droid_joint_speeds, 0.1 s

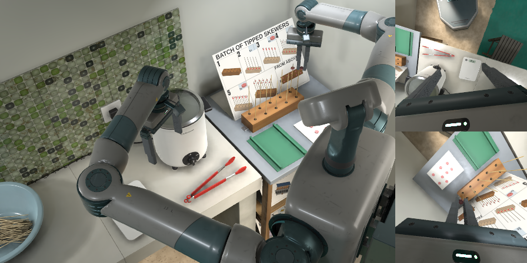R joints 26 87 -34 79 90 -82 65, 435 -755 233, -1 1 -100, 96 27 -1, 14. L joints 97 11 -84 92 -83 97 -98, 577 -38 411, 0 0 -100, 0 100 0, 128. Torso joints 813. Base. Camera -92 690 1518, 41 -54 -74, -85 -53 -8

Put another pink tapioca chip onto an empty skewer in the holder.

[0.02, -0.07, 0.04, -0.16, -0.03, 0.02, 0.00, 0.92, 0.00, 0.01, 0.00, 0.02, 0.00, 0.00, 0.01, 0.00, 0.001, 0.000, 0.000, 0.00]
